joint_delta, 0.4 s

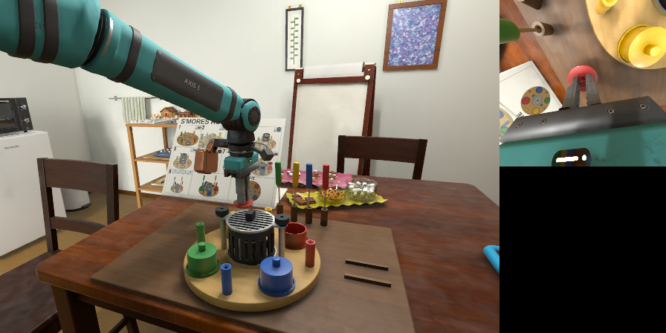R joints 13 5 108 0 67 -101, 670 -135 75, 0 0 -100, -100 4 0, 13. Camera 36 -459 359, 87 41 -27, 42 -91 -3

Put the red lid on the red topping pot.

R591470484499547410496
